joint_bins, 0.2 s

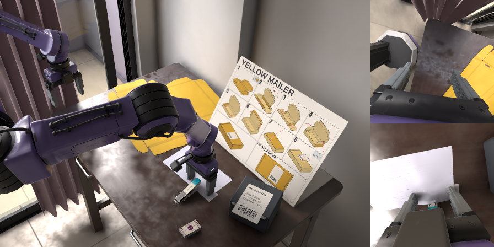R joints 103 25 22 76 -37 -44 34, 551 -298 13, 0 0 -100, -2 -100 0, 75. L joints 93 61 71 122 -71 -90 -1, 411 214 141, 0 0 -100, 100 0 0, 91. Torso joints 774. Base. Camera -12 -823 957, 51 54 -67, 73 -69 0

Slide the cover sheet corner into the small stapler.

130 128 128 130 128 127 128 204 128 128 128 128 128 128 128 246 128 128 128 128
